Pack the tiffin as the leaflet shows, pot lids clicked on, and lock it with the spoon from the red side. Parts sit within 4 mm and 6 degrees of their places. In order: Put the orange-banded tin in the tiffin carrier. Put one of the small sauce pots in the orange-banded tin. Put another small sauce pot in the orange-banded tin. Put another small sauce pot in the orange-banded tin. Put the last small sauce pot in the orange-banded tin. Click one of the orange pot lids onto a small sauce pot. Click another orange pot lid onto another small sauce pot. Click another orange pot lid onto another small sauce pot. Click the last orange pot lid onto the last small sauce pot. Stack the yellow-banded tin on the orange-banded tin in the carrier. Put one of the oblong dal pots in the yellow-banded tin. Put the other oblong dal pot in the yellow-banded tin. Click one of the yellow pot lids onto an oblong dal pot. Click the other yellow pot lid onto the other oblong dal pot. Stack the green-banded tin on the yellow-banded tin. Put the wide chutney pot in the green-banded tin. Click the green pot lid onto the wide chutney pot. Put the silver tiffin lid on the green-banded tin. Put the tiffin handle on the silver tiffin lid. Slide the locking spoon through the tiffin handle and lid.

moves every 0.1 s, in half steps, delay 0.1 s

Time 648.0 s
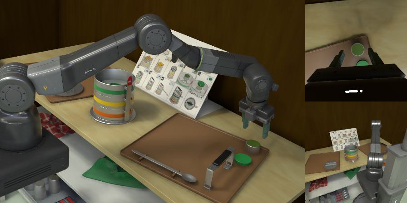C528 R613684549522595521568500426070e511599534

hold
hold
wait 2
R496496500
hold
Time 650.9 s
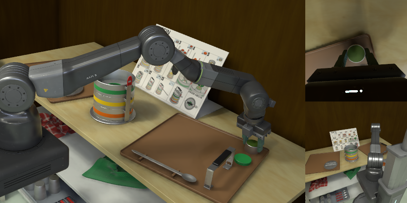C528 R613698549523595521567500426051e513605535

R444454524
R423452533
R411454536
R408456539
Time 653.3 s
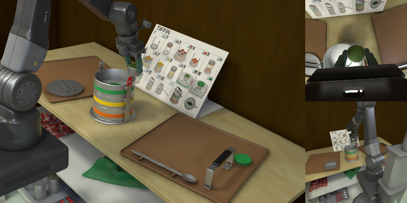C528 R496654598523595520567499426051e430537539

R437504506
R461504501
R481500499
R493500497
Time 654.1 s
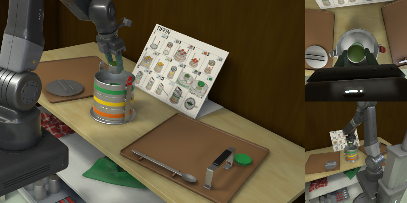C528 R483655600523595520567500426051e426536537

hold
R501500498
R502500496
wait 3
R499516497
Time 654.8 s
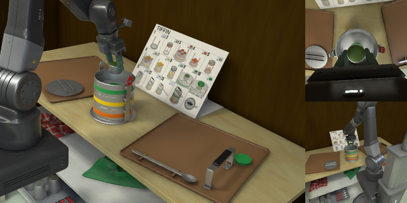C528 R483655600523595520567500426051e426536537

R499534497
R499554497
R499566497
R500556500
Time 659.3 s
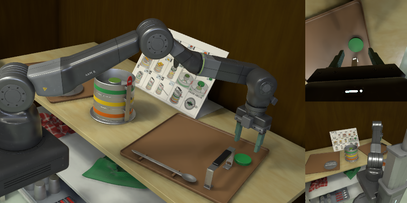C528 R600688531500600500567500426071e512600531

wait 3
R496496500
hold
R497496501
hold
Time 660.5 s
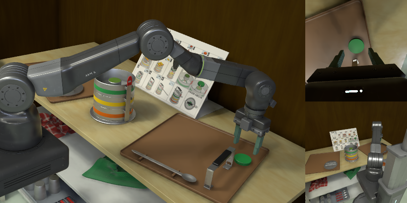C528 R600693531500600500567500426071e513603532

R498554499
R498540499
R498518499
R497504501
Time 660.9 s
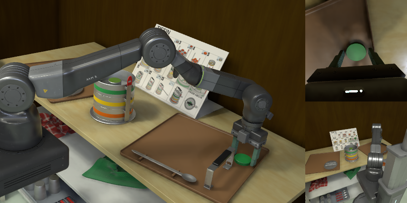C528 R600703531500600500567500426071e515607532

hold
R497498501500500500475
hold
hold
hold
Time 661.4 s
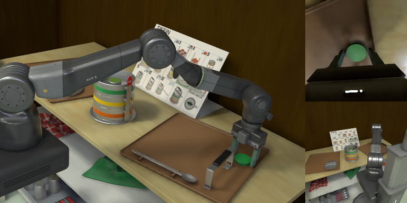C528 R600703531500600500567500426065e515608532

hold
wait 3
R498484499
R492472503
R470462515
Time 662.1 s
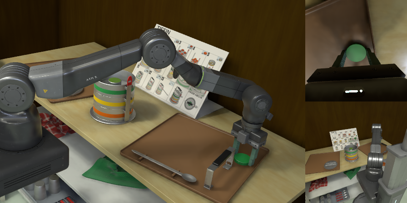C528 R600702531500600500567500426058e515607532

R444460529
R427454539
R418454546
R412454550
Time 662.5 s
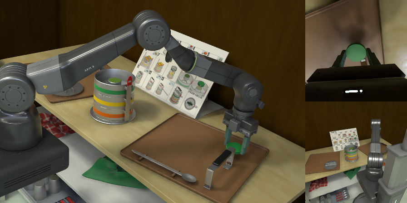C528 R588692538500600500567500426058e504587536

R412456550
R413456548
R413456548
R412454550
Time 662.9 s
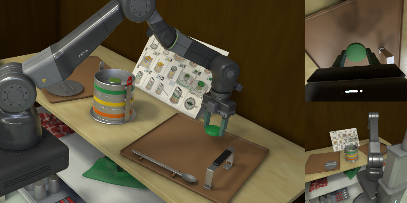C528 R569683549500600500567500426058e491571541

R412454550
R414454549
R414454549
R414454549
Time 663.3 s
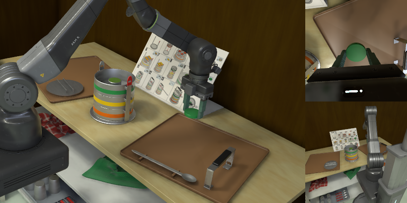C528 R551673561500600500567500426058e476558544

R414454549
R414454550
R414454550
R416454549
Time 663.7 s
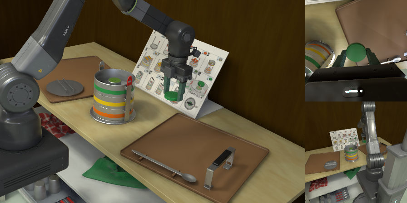C528 R532663572500600500567500426058e460549545

R416454549
R414454549
R413458548
R410466549
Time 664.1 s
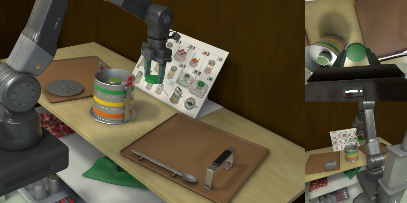C528 R514653583500600500567499426058e446542544

R408476548
R407492545
R410504543
R424510535
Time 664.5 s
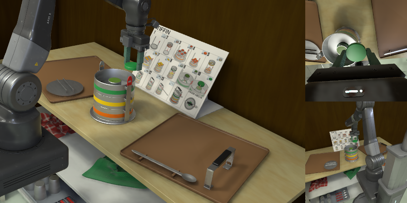C528 R496650593500600500567499426058e437540544

R442512523
R464508513
R482504506
R493502501
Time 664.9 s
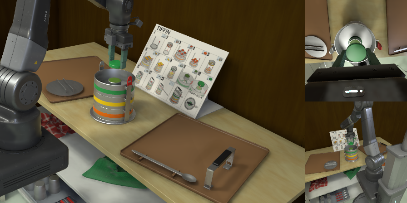C528 R483652599500600500567500426058e432539545

R498500499
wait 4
R501500498
R502500496
hold
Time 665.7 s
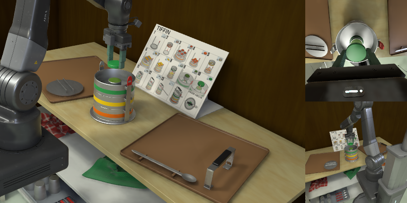C528 R483652599500600500567500426058e432539545

hold
hold
R500524500496500505500
R502550501489500511500
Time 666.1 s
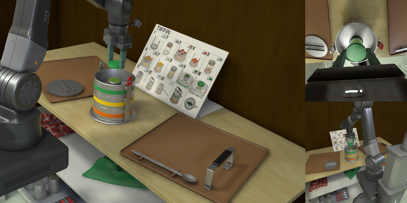C528 R483654599499600499567500426058e433540546

R504560502489498511500
R502552501492498508500
R500534500496500505500
R499518497
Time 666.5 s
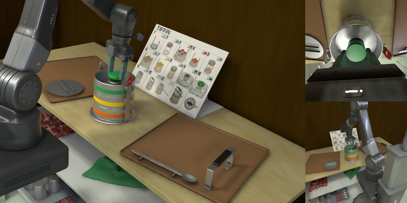C528 R483666600492599492568500426058e440545556

R496508494
R494502493
R495502496503500499500
R497504497503500497500
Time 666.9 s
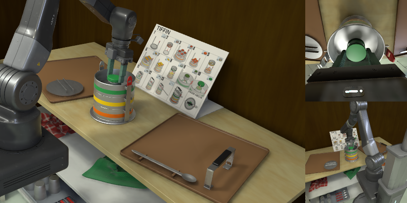C528 R483667599492599493568500426058e440545556

R499504497508500492500
R500504500511500489500
R500506500508500490500
R500510500505500493500
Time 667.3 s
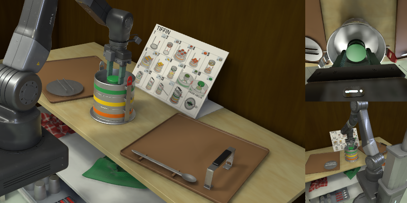C528 R483668599498600498568500426058e438544555

R498512499504500495500
R499516497
R501518498
hold
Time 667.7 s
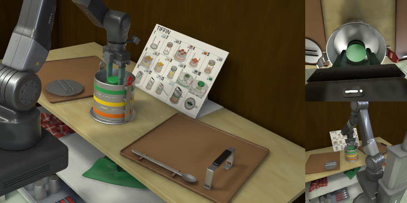C528 R483669599501600501568500426058e437543554

R500514500
R498508499499500502511
R498506499
R501504498
hold
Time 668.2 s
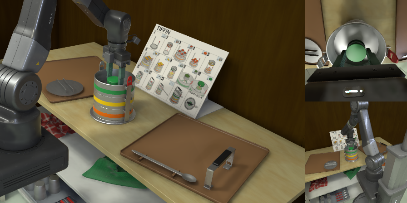C528 R483669599500600500568500426058e437544554

R498500499
hold
hold
hold
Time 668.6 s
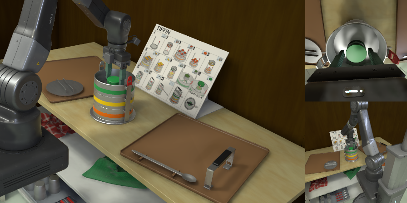C528 R483670599500600500568500426069e438544554

hold
R499482497
R496466498500498500500
R482452497501488498500
R463448495500478500500
R446448499500470500500
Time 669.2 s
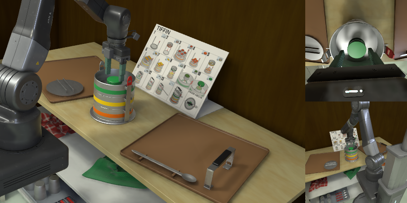C528 R480662599500600500572500431069e432540548

R434452507500464500500
R426464516500462500500
R422480526500462500480
R424496535500462500500
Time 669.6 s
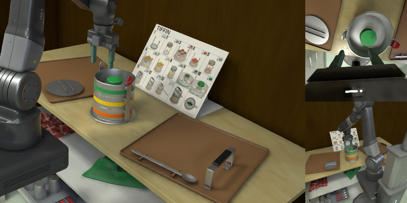C528 R465653602501600500588500453069e424537541

R428510541499462502500
R434522548499462502500
R440530551500462500500
R446536551500462500500
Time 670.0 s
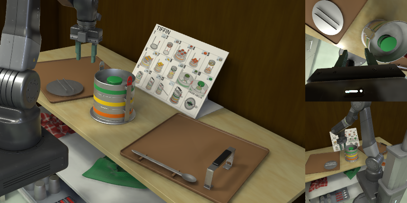C528 R452655610500600500597500477049e421538546

R450540553502462501500
R453546554502462501500
R456548553499462502500
R460548555501464503500
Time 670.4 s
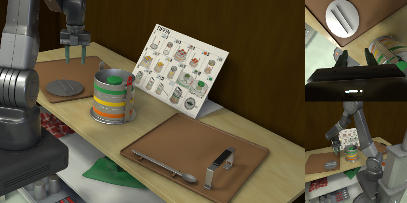C528 R439666624501600500600499510049e417544562

R462550554502464501500
R462550554502462501500
R466548551500464500500
R473540543500472500500
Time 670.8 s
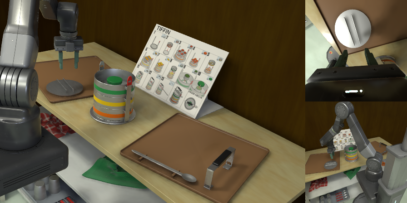C528 R431677636500600500593500537049e414553576

R480528533502478501500
R488516519502486501500
R495508507502494501500
hold
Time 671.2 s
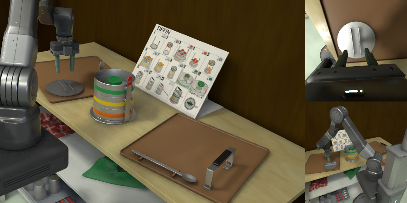C528 R427683643500600500586500550049e412557581

R501498498500500500500
hold
hold
R499512497
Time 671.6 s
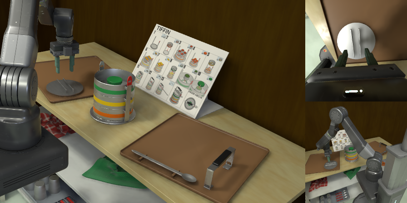C528 R427683643500600500586500551049e412557581

R501530498
R501554498
R501570498
R501562498
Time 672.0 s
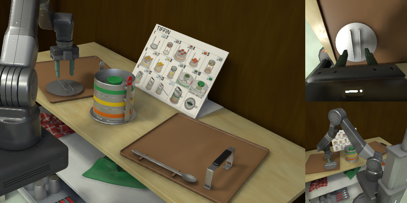C528 R427692643500600500586500551049e412563588

R501542498
R500520496
R500506496
hold
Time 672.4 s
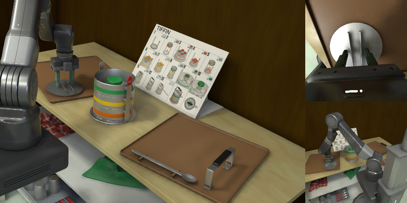C528 R427700643500600500586500551049e412566592

R501498498500500500468
hold
hold
R499500497
hold
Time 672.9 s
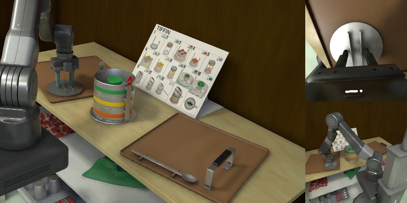C528 R427700643500600500586500551032e412566592

hold
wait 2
R501484498
R501464498
R503434497502498501500
